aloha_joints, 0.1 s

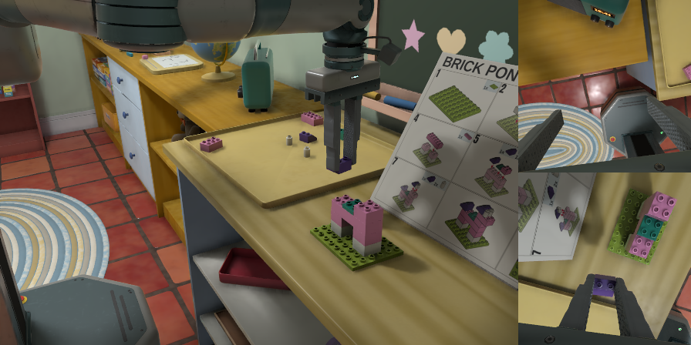R joints 83 70 -89 89 -92 84 -83, 579 -550 105, 0 0 -100, -98 -21 0, 30. L joints 107 42 -85 120 -71 98 -101, 489 183 317, 0 0 -100, 0 -100 0, 128. Torso joints 665. Base. Camera 133 -1222 442, 36 84 -41, 91 -41 -5
[1.864, 0.741, -1.479, 2.092, -1.237, 1.709, -1.758, 1.00, 1.447, 1.219, -1.546, 1.556, -1.612, 1.471, -1.445, 0.24, 0.665, 0.000, 0.000, 0.000]

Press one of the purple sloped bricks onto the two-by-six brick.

[1.864, 0.741, -1.480, 2.091, -1.238, 1.709, -1.759, 1.00, 1.431, 1.310, -1.537, 1.551, -1.611, 1.465, -1.392, 0.00, 0.665, 0.000, 0.000, 0.000]
